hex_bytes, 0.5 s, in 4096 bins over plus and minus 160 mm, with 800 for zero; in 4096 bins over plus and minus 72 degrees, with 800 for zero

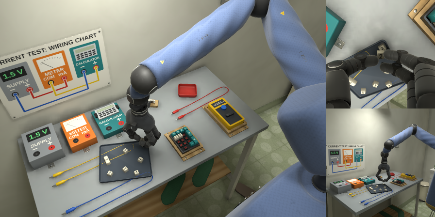R -80 904 653, -1 100 0, 92 1 -40, 5, tips 0 -16 159, 15 15 161, -15 9 159. Camera 954, 0 74 68, 100 -1 0

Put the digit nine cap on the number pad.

B54CEA75E8087FC41FFFF800800800800800800800800800
